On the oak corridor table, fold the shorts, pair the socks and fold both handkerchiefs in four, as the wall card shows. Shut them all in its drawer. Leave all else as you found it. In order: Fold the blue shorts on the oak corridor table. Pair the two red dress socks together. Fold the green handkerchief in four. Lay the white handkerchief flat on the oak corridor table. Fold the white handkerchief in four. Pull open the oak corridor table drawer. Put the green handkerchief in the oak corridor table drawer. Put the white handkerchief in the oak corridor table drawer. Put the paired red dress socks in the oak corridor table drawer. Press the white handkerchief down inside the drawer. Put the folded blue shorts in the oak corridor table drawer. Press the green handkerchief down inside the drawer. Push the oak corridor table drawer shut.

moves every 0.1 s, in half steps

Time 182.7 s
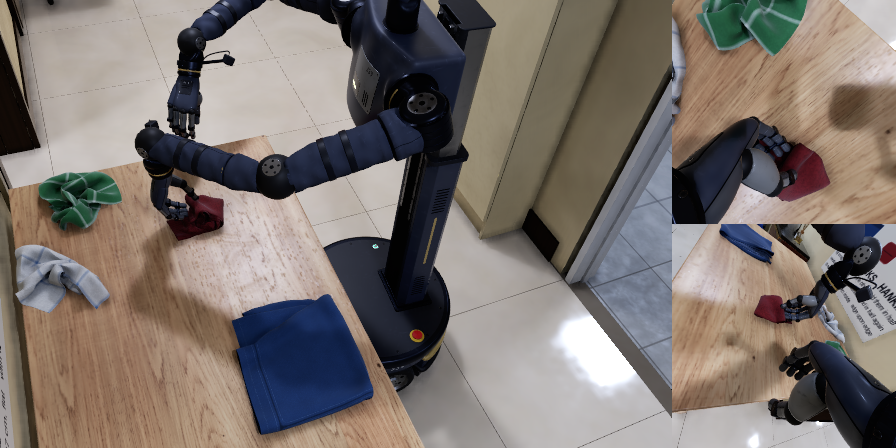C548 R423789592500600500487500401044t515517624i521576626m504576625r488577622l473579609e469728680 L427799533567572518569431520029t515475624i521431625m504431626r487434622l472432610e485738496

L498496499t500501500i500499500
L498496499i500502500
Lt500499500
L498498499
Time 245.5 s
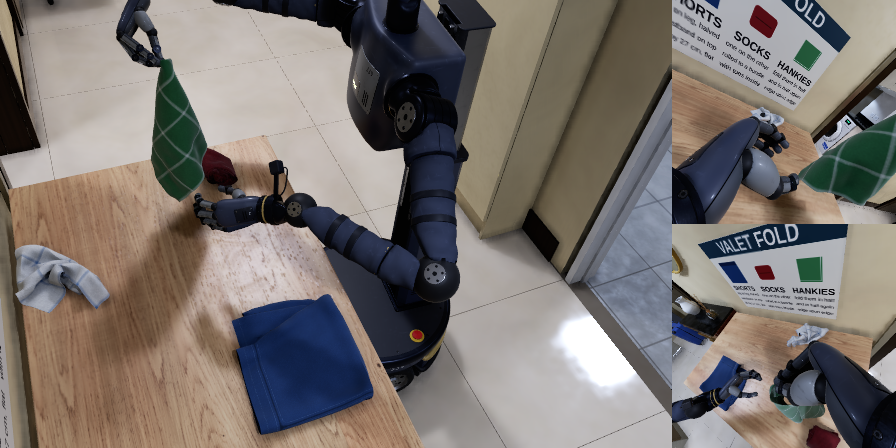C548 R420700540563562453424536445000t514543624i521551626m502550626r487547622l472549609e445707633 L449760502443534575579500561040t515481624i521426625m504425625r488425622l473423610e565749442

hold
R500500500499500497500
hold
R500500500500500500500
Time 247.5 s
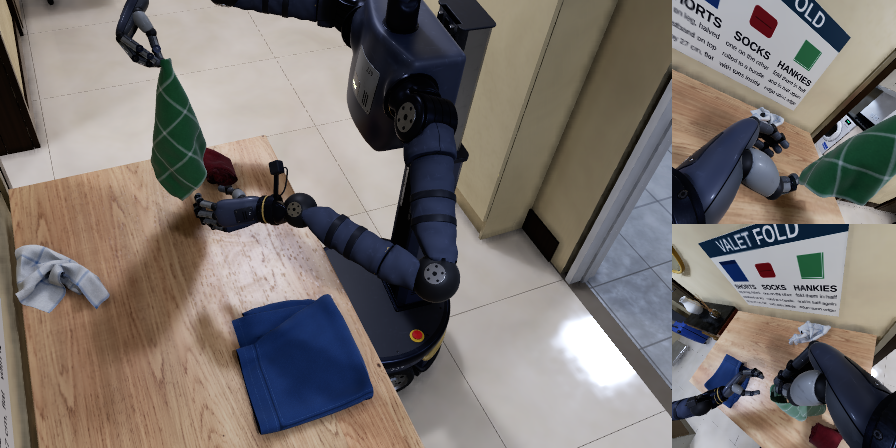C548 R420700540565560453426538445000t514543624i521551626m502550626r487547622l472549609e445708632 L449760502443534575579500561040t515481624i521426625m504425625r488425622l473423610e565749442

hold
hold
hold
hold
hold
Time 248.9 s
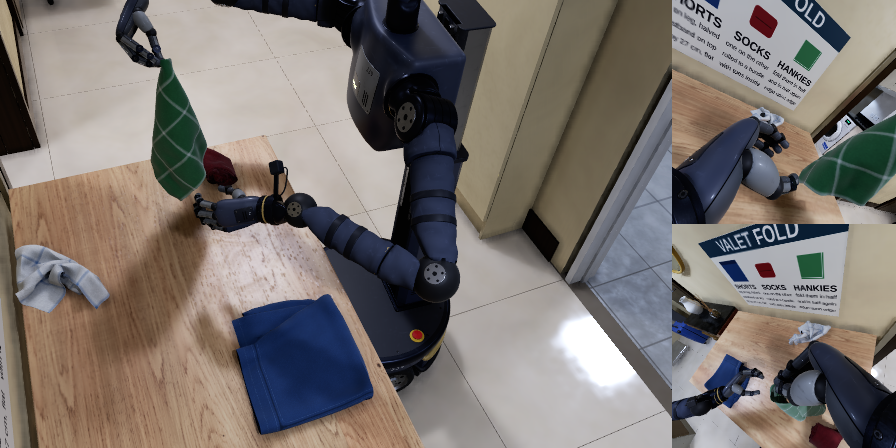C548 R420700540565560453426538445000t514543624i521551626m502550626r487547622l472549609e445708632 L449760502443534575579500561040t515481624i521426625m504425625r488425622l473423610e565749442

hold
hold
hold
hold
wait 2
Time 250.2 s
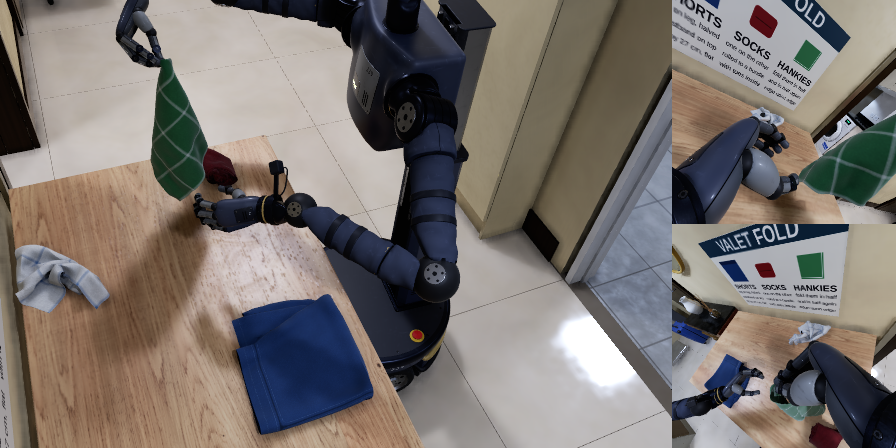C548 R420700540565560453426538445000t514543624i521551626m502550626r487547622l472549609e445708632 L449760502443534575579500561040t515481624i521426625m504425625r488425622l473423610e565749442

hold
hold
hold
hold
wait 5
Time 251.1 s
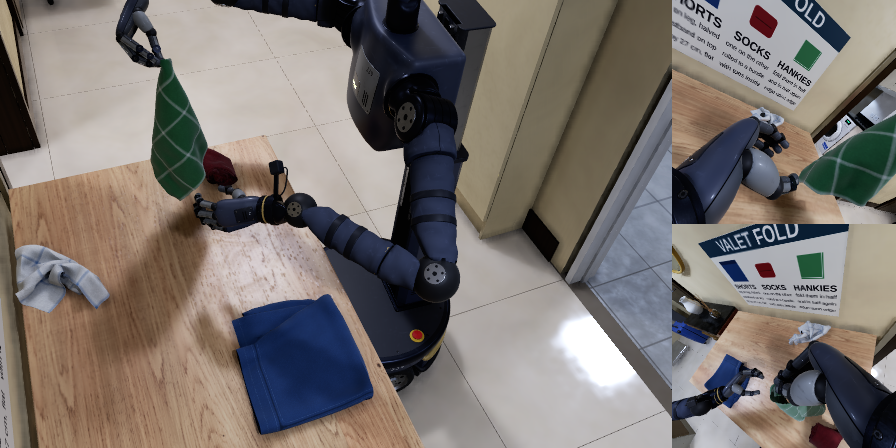C548 R420700540565560453426538445000t514543624i521551626m502550626r487547622l472549609e445708632 L449760502443534575579500561040t515481624i521426625m504425625r488425622l473423610e565749442

hold
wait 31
R507500498503502503500e502490507 L502502494494506498500
R514502497505504508500 L506502485490510498500
R520504497508506514500 L509502478486514499500
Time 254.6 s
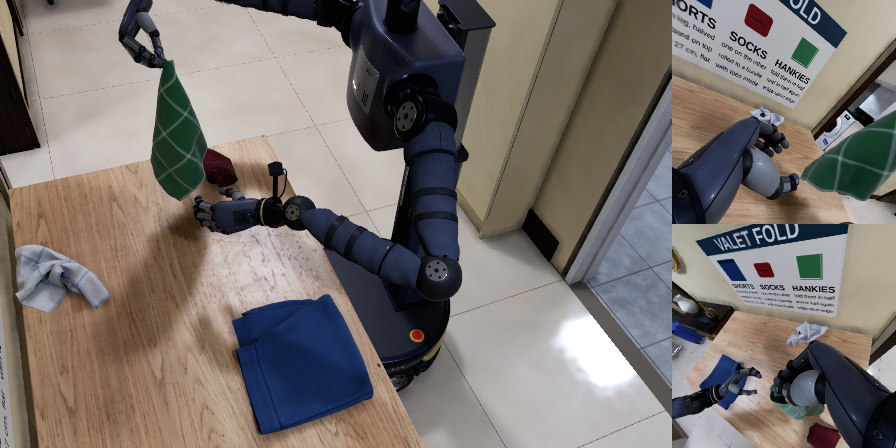C548 R422701540561564454423536447000t514543624i521551626m502550626r487547622l472549609e445706633 L449761500447538576582502557040t515481624i521426625m504425625r488425622l473423610e565745440

R524504494509506516500 L513504473481518499500
R526504493511506517500 L512504470479518498500
R526506493511506517500 L512504470480518496500
R526506493511506517500 L512504470480520496500
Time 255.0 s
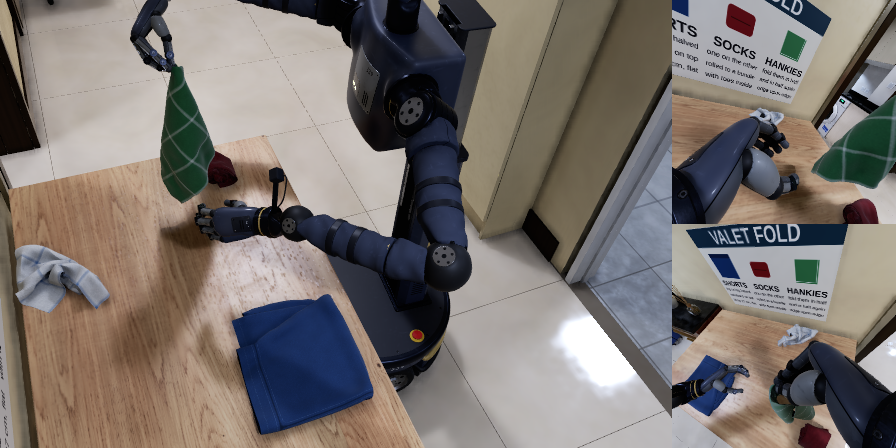C548 R427702538551574456417529453000t514543624i521551626m502550626r487547622l472549609e445704635 L452762494458550576589508544040t515481624i521426625m504425625r488425622l473423610e566732435

R526506495511506515500 L512504470479518498500
R524504494509506514500 L511504472481516499500
R524506494509506514500 L509504476484516498500e501470496
R524504494509506514500 L508504475481516499500e504490500
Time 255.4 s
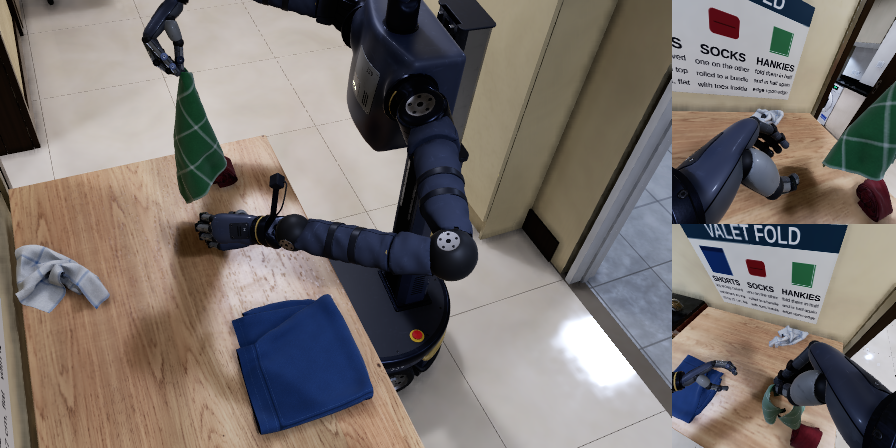C548 R432704537540582460412523459000t514543624i521551626m502550626r487547622l472549609e446701635 L455764488467560573594513532040t515481624i521426625m504425625r488425622l473423610e566721434

R524506494511506517500 L511506476479518498500
R526506493511506517500 L512504475479520498500
R527506496511506517500 L510504474479520498500
R526506495511506517500 L512504475481520499500
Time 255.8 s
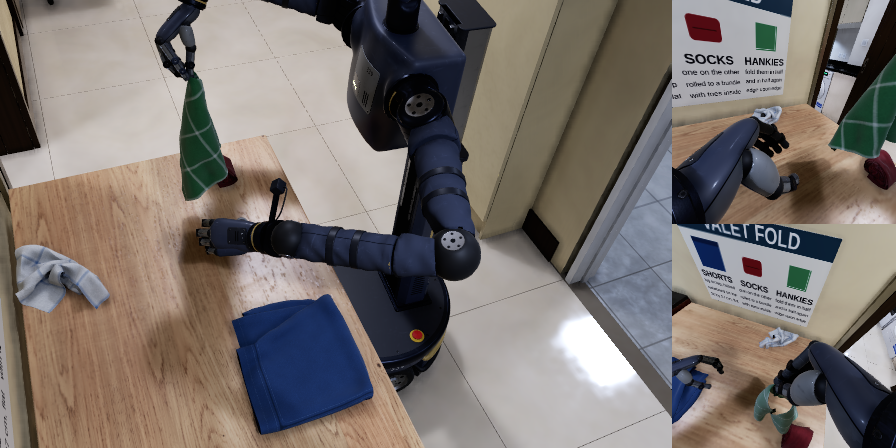C548 R436705536527590465407515465000t514543624i521551626m502550626r487547622l472549609e446697634 L457765482478571566597515516040t515481624i521426625m504425625r488425622l473423610e567721434

R526506493511506517500 L512504475481520499500
R526506493511506515500 L511504472479520498500
R526506493511506515500 L510504474480520496500
R526506493511506517500 L510504474480518496500
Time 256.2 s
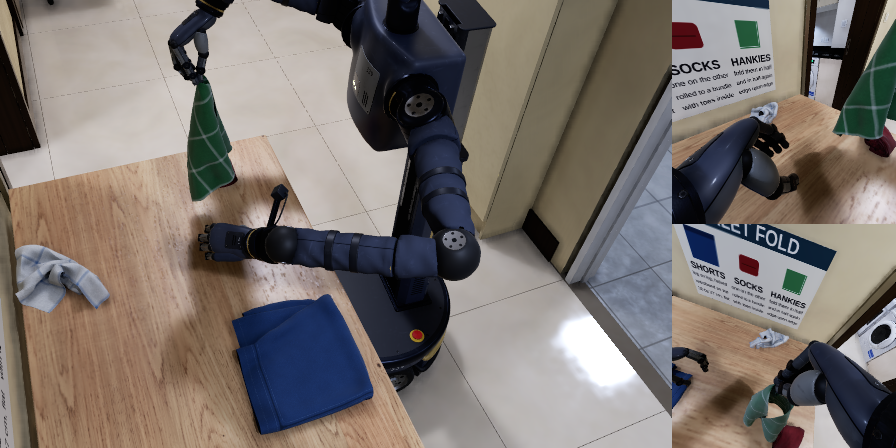C548 R442707535515595471405506470000t514543624i521551626m502550626r487547622l472549609e447693631 L460766476488581558599515500040t515481624i521426625m504425625r488425622l473423610e567721434

R526506493511506517500 L510506474479518498500
R526506493511506517500 L512504475479518498500
R526508493511506517500 L512504475479518498500
R526508493511506517500 L510506474479520498500
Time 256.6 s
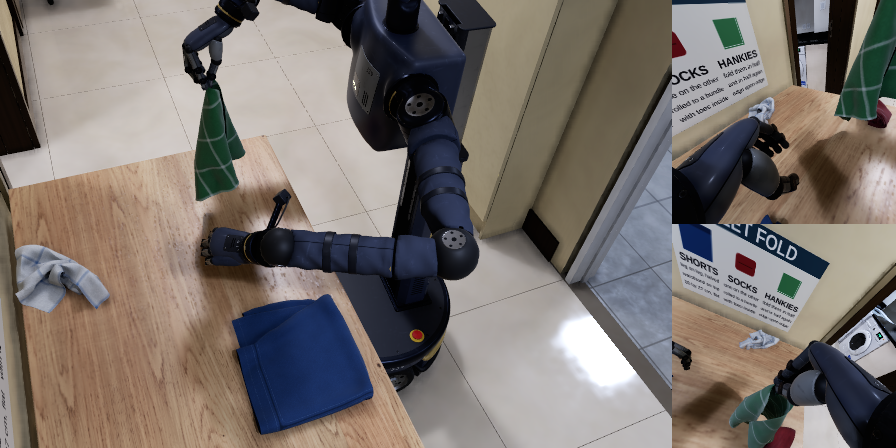C548 R446709534501598478403496474000t514543624i521551626m502550626r487547622l472549609e448688625 L463768470496589546598513484040t515481624i521426625m504425625r488425622l473423610e567721434

R526506493511508517500 L511506472479520498500
R526508493511508517500 L512506475479518498500
R527508491511506515500e515462472 L512506475479518498500
R527508491511506515500e523450475 L512504475480518496500
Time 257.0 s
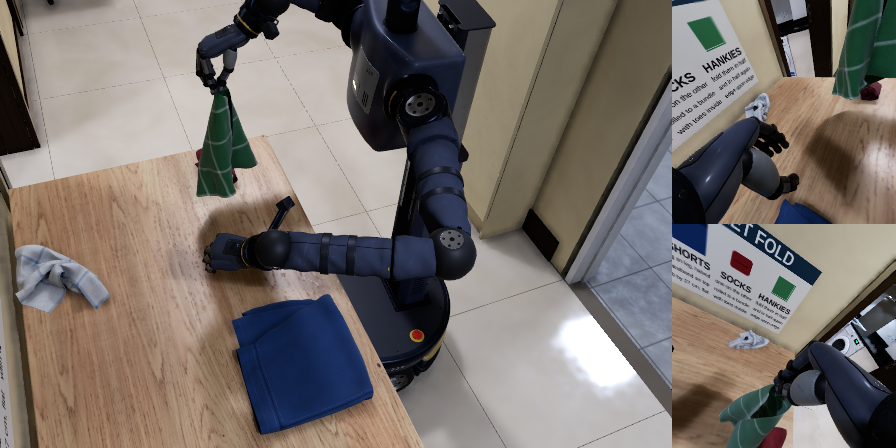C548 R451710532489598486403486479000t514543624i521551626m502550626r487547622l472549609e450682619 L465770464503595532595508469040t515481624i521426625m504425625r488425622l473423610e565720434

R526506493511506517500e527444474 L512504475480518496500
R524506492509506516500e528450472 L511506476481518499500
R522506493508506514500e526458472 L511506478483516500500
R517506496506504511500e522468476 L507504483487512499500
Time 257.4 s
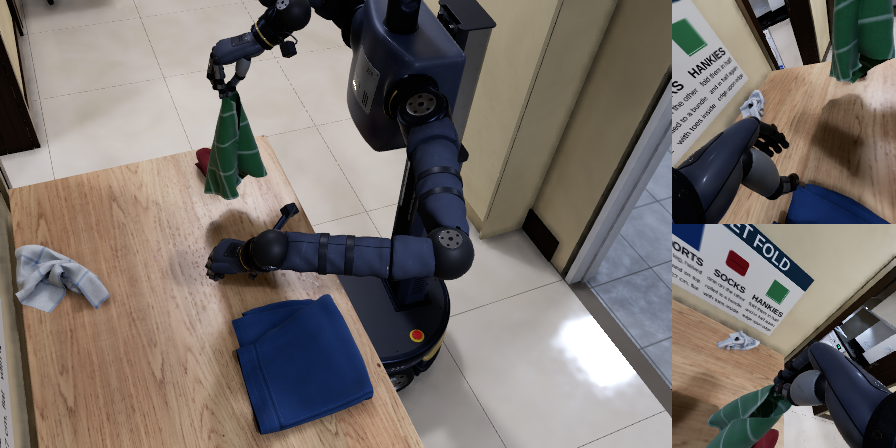C548 R456712531477597493405476481000t514543624i521551626m502550626r487547622l472549609e456671613 L468771458507598519590502457040t515481624i521426625m504425625r488425622l473423610e564720433

R511504498505504508500e519474484 L504502489490510498500
R506502500e513484490 L504502495
Re506492496
L500500500
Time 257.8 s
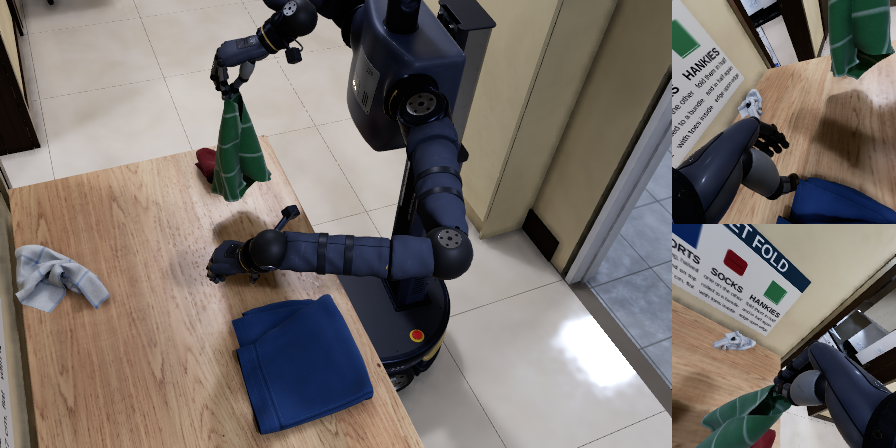C548 R457712531474597496405474482000t514543624i521551626m502550626r487547622l472549609e459668610 L469771457508598515589500454040t515481624i521426625m504425625r488425622l473423610e564720433

hold
hold
R501500498
hold
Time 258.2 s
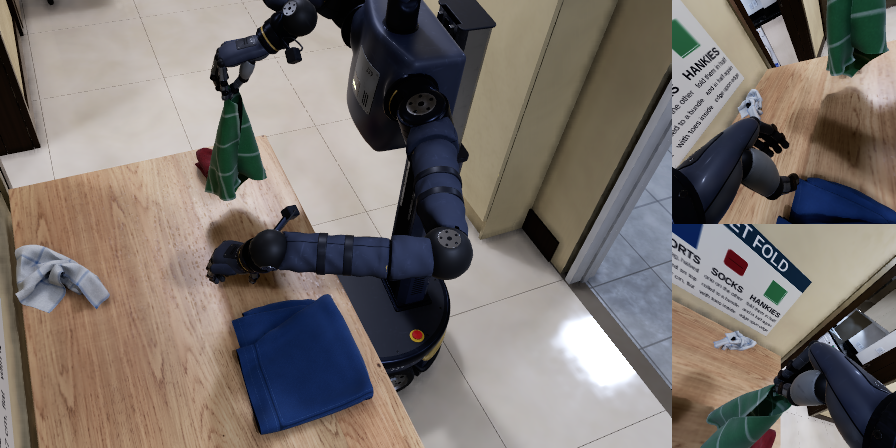C548 R457712530475597495405474482000t514543624i521551626m502550626r487547622l472549609e459668610 L468771457508598515589500454040t515481624i521426625m504425625r488425622l473423610e564720433

hold
hold
hold
hold
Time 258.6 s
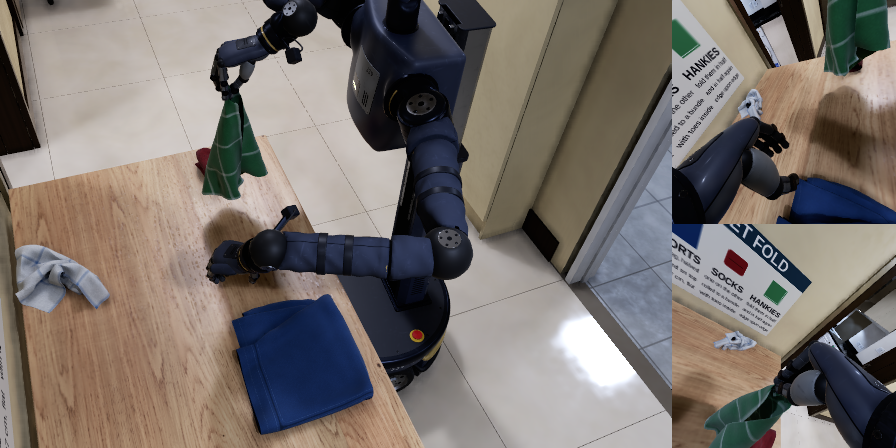C548 R457712530475597495405474482000t514543624i521551626m502550626r487547622l472549609e459668610 L468771457508598516589500454040t515481624i521426625m504425625r488425622l473423610e564720433

R501500503 L499500502
hold
hold
hold
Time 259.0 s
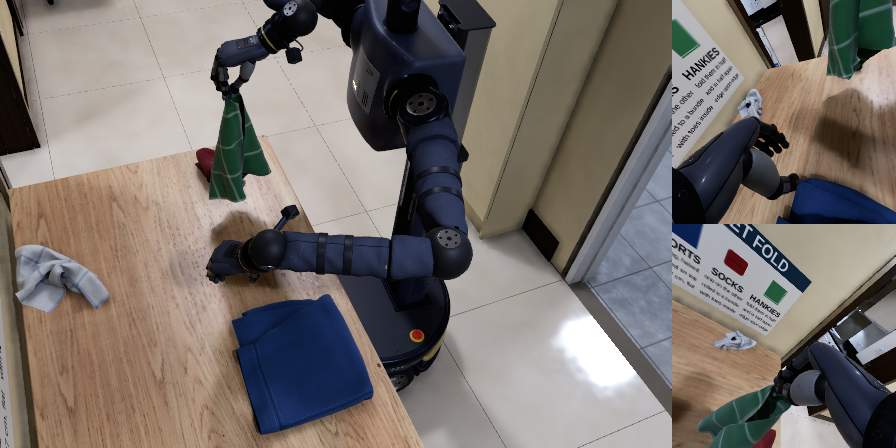C548 R457712531475597495405474482000t514543624i521551626m502550626r487547622l472549609e458668610 L468771457508598515589500454040t515481624i521426625m504425625r488425622l473423610e564720433

hold
hold
hold
hold
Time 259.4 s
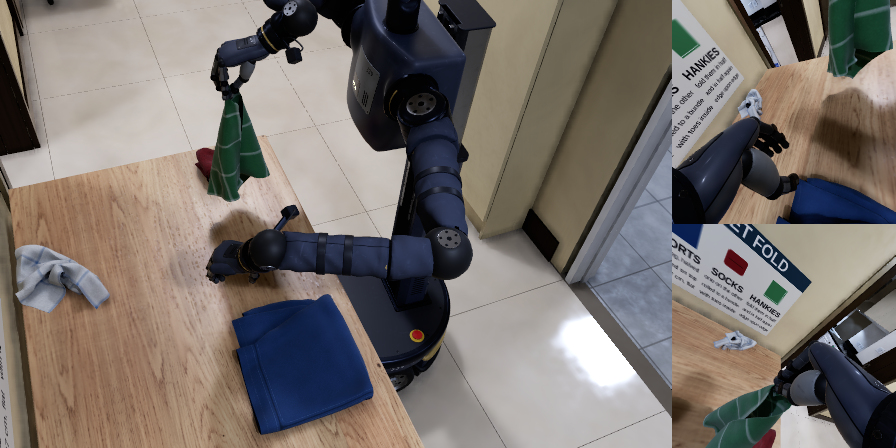C548 R457712531475597495405474482000t514543624i521551626m502550626r487547622l472549609e459668610 L468771457508598516589500454040t515481624i521426625m504425625r488425622l473423610e564720433

hold
hold
hold
hold
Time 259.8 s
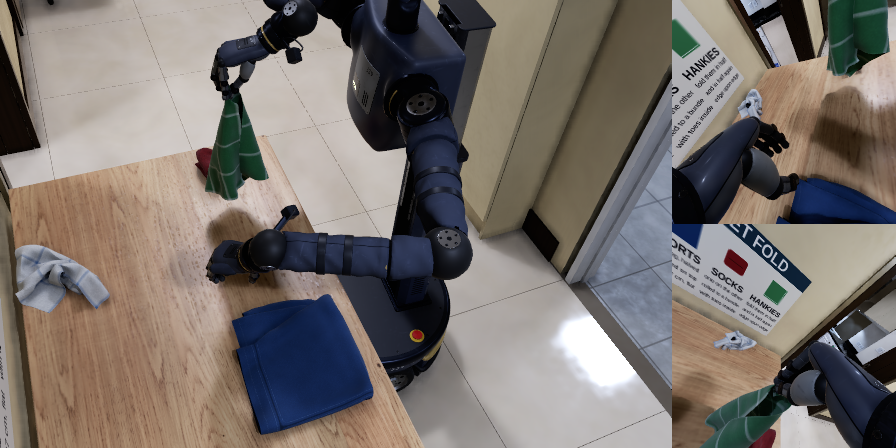C548 R457712531475597495405474482000t514543624i521551626m502550626r487547622l472549609e459668610 L468771457508598516589500454040t515481624i521426625m504425625r488425622l473423610e564720433

hold
hold
hold
hold
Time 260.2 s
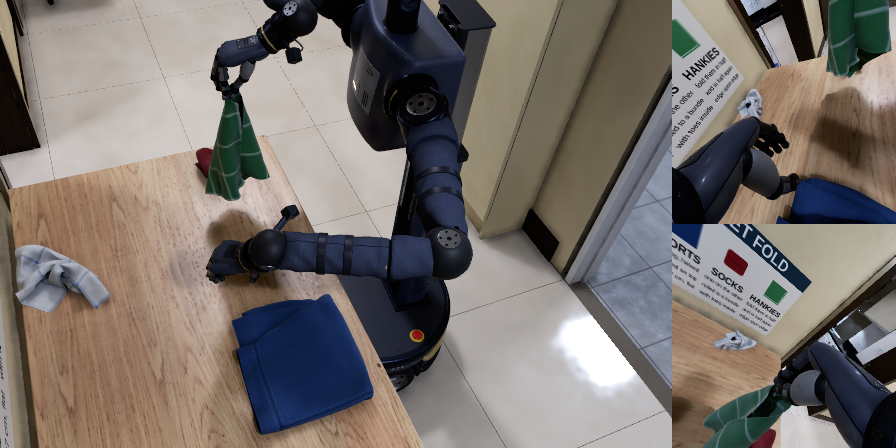C548 R457712531475597495405474482000t514543624i521551626m502550626r487547622l472549609e459668610 L468771457508598516589500454040t515481624i521426625m504425625r488425622l473423610e564720433

hold
hold
hold
hold
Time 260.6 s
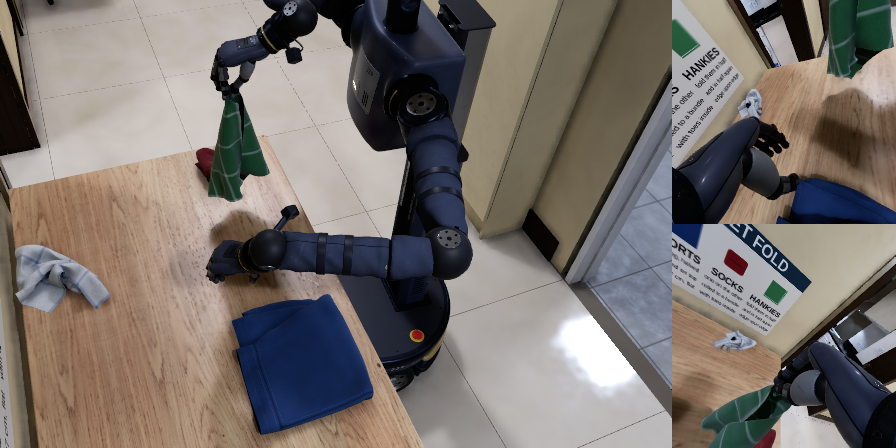C548 R457712531475597495405474482000t514543624i521551626m502550626r487547622l472549609e459668610 L468771457508598516589500454040t515481624i521426625m504425625r488425622l473423610e564720433

hold
hold
hold
hold
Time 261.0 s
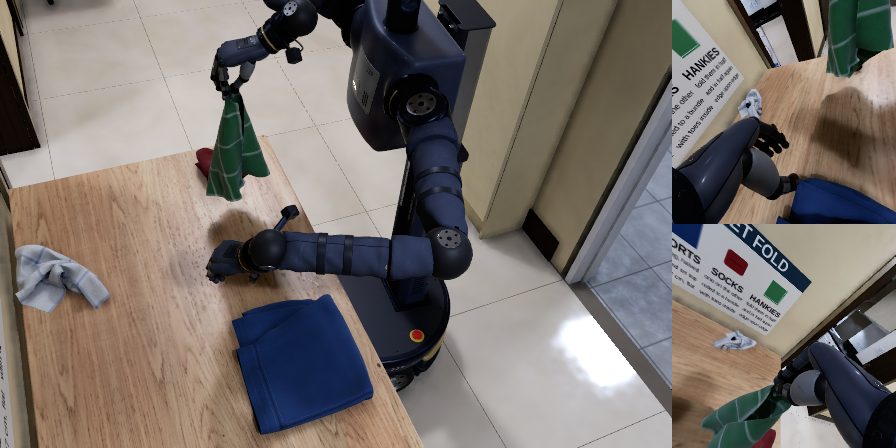C548 R457712531475597495405474482000t514543624i521551626m502550626r487547622l472549609e459668610 L468771457508598516589500454040t515481624i521426625m504425625r488425622l473423610e564720433

hold
hold
hold
hold
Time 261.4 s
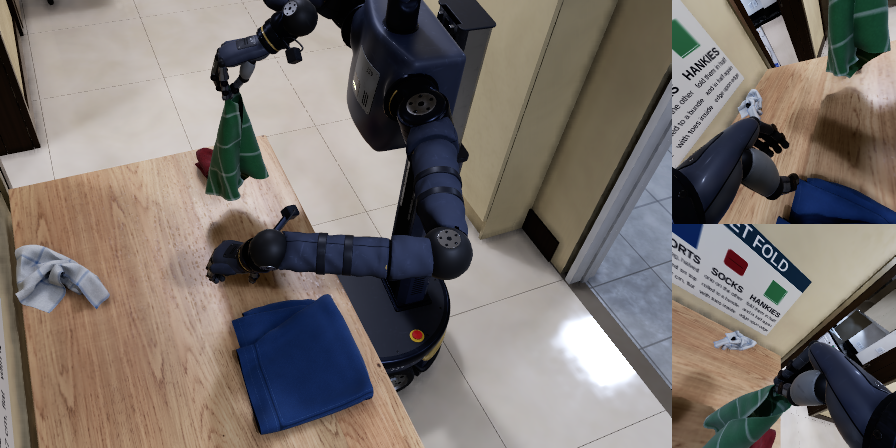C548 R457712531475597495405474482000t514543624i521551626m502550626r487547622l472549609e459668610 L468771457508598516589500454040t515481624i521426625m504425625r488425622l473423610e564720433

hold
hold
hold
hold
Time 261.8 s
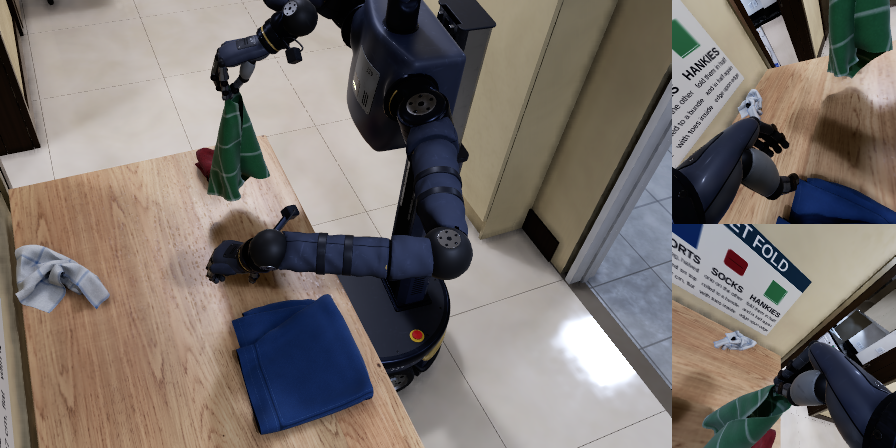C548 R457712531475597495405474482000t514543624i521551626m502550626r487547622l472549609e459668610 L468771457508598516589500454040t515481624i521426625m504425625r488425622l473423610e564720433

hold
hold
hold
hold
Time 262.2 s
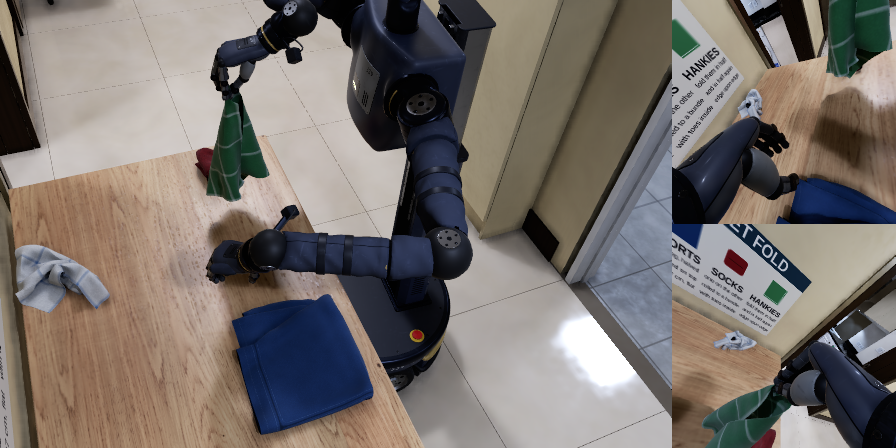C548 R457712531475597495405474482000t514543624i521551626m502550626r487547622l472549609e459668610 L468771457508598516589500454040t515481624i521426625m504425625r488425622l473423610e564720433

hold
hold
hold
hold
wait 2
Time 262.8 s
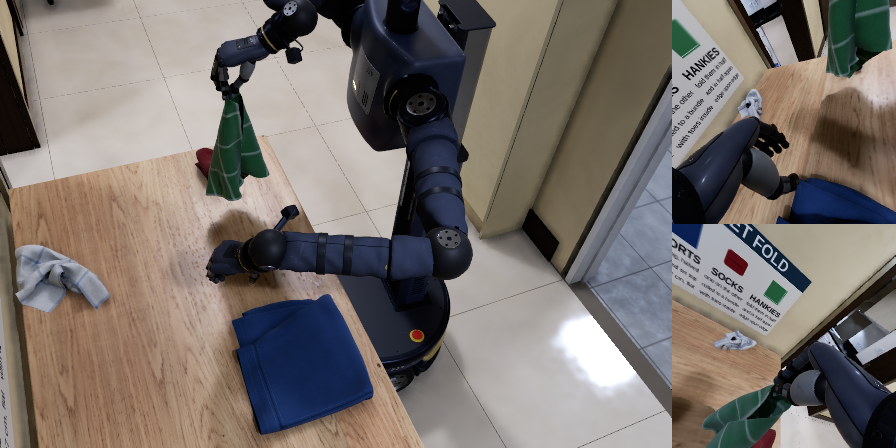C548 R457712531475597495405474482000t514543624i521551626m502550626r487547622l472549609e459668610 L468771457508598516589500454040t515481624i521426625m504425625r488425622l473423610e564720433

hold
hold
hold
hold
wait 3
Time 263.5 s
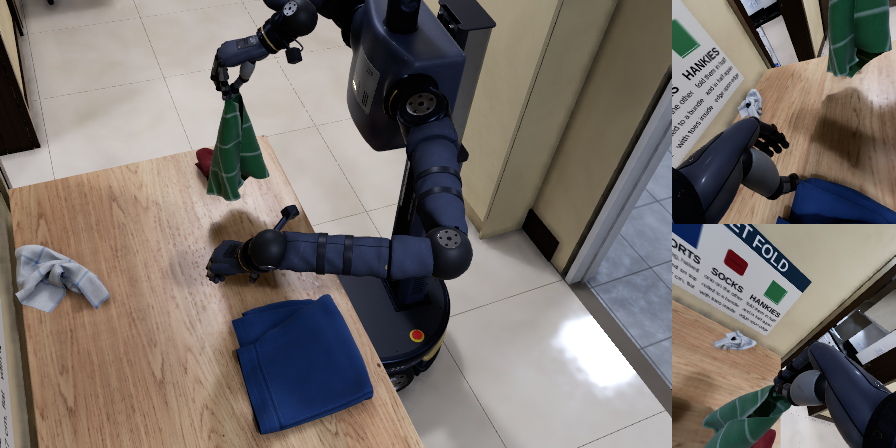C548 R457712531475597495405474482000t514543624i521551626m502550626r487547622l472549609e459668610 L468771457508598516589500454040t515481624i521426625m504425625r488425622l473423610e564720433

hold
hold
hold
hold
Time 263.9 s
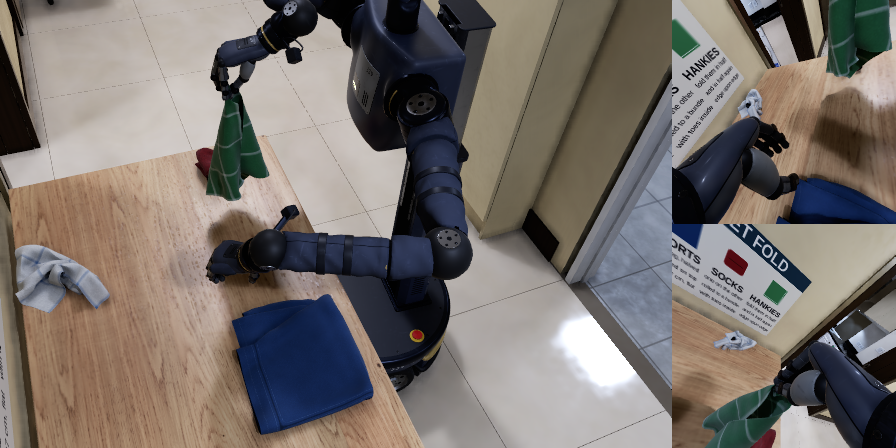C548 R457712531475597495405474482000t514543624i521551626m502550626r487547622l472549609e459668610 L468771457508598516589500454040t515481624i521426625m504425625r488425622l473423610e564720433

hold
hold
hold
hold
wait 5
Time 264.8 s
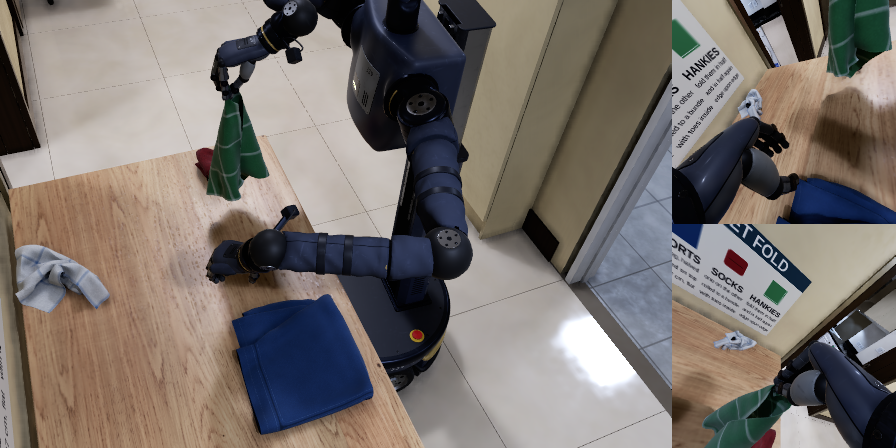C548 R457712531475597495405474482000t514543624i521551626m502550626r487547622l472549609e459668610 L468771457508598516589500454040t515481624i521426625m504425625r488425622l473423610e564720433

hold
hold
hold
R500500500500494500500
R500500500500486500500
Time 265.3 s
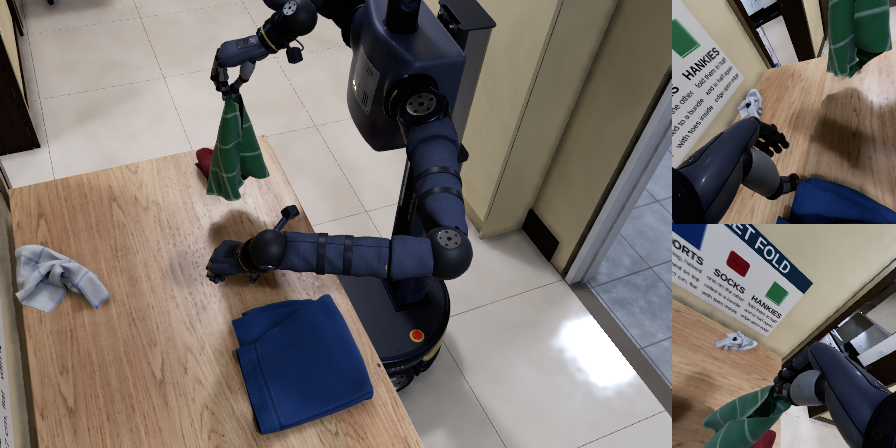C548 R457712531475597495406474479000t514543624i521551626m502550626r487547622l472549609e458668611 L468771457508598516589500454040t515481624i521426625m504425625r488425622l473423610e564720433

R501500503500480500500
R500500504500478500500
R501500503500476500500
R502502501500474500500
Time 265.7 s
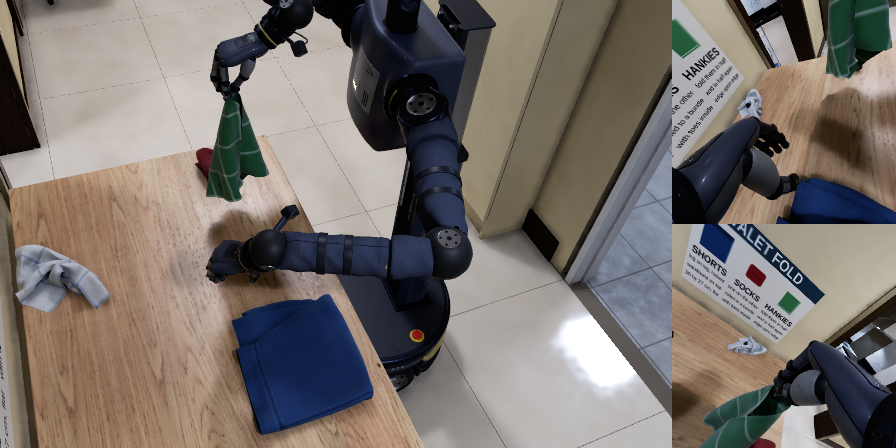C548 R457713531476597491410474464000t514543624i521551626m502550626r487547622l472549609e456670617 L468771457508598516589500454040t515481624i521426625m504425625r488425622l473423610e564720433

R502500501499474502500
R501500503500474500500 L502498501
R501502503498474499500 L502498501
R499502502498476499500
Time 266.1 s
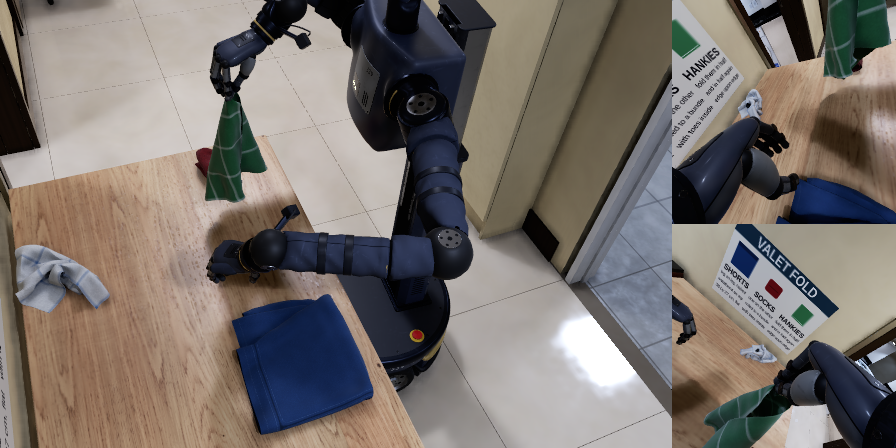C548 R458713531478596486419474447000t513543624i521551626m502550626r487547622l472549609e454674623 L469771457508598516589500454040t515481624i521426625m504425625r488425622l473423610e564720433

R499500502500476500500
R501500503500474500500
R501502503500474500500e496516533 L500500500
R499502502500476500500
